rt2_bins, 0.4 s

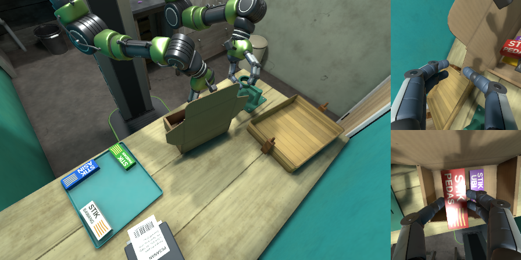R 576 116 894, 26 -3 -97, -5 -100 1, 36, tips 0 -27 145, 12 26 147, -12 26 146. L 638 232 1008, 81 -32 -49, -59 -39 -71, 26, tips 0 22 146, 12 -21 146, -12 -21 146. Base. Camera 926 -194 1413, -45 35 -82, 56 82 5

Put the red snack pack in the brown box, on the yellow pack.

0 132 129 119 128 128 128 211 128 128 128 128 128 128 128 128 128 128 128 128 128 128 128 202 128 128 128 128 128 128 128 128 128 128 128 128
